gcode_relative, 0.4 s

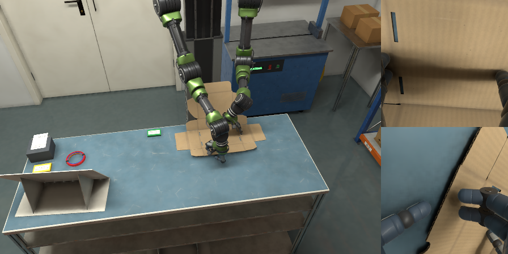R 597 -66 814, -38 -24 -89, -75 -48 45, 30, tips 0 -24 129, 12 23 131, -12 23 131. L 451 56 815, 0 1 -100, -1 -100 -1, 126, tips 0 76 145, 12 -75 146, -12 -74 146. Base. Camera 1649 -311 2055, -72 9 -69, 15 99 -3

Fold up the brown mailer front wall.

T1 G91 G1 X-2.3 Y-0.6 Z-1.9 A0.0 B0.0 C-0.3 S29.5
T2 G91 G1 X0.0 Y0.0 Z0.0 A0.0 B0.0 C0.0 S117.6
T2 M100 (index) 0.0 1.4 0.8
